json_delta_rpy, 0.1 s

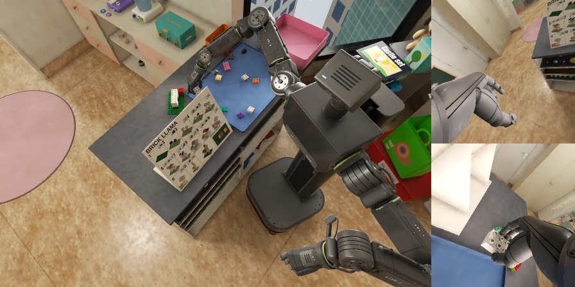R 319 -583 117, -2 0 -100, 99 15 -2, 26, tips 13 18 104, 21 57 105, 6 58 105, -9 36 47, -18 35 43. L 381 299 361, 0 0 -100, -97 26 0, 30, tips 13 -10 104, 12 -69 105, 5 -37 63, -8 -34 55, -17 -32 50. Base. Camera 555 240 1157, -16 -42 -89, -89 45 -6

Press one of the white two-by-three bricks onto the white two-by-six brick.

{"right": {"position": {"x": 23.1, "y": -6.5, "z": -0.3}, "rotation": {"roll": 0.0, "pitch": -0.1, "yaw": -5.7}, "grip": 0.14}}
